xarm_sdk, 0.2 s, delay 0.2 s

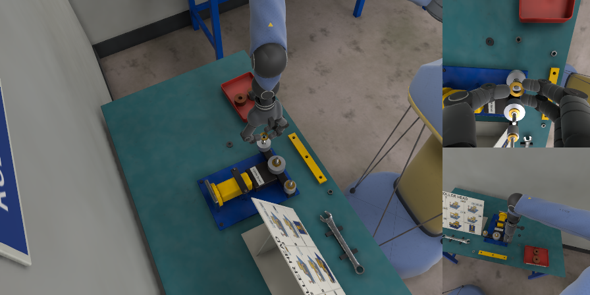R 627 -244 130, 0 0 -100, -100 -6 0, 18, tips 0 -22 159, 15 19 160, -15 19 161. Base. Camera 909 352 1182, -11 -50 -86, -93 35 -8
arm.set_servo_cartesian([627.4, -244.1, 129.7, -179.9, 0.1, -86.3])
arm.set_gripper_position(103)
arm.move_thumb(0.0, -22.0, 159.2)
arm.move_index(15.2, 19.1, 160.2)
arm.move_middle(-15.2, 19.0, 160.5)
base.move(0.0, 0.0, 0.0)

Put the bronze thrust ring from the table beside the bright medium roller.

arm.set_servo_cartesian([627.5, -243.8, 105.7, -179.8, 0.1, -86.3])
arm.set_gripper_position(21)
arm.move_thumb(0.0, -17.8, 157.3)
arm.move_index(15.2, 15.5, 158.4)
arm.move_middle(-15.2, 15.6, 159.2)
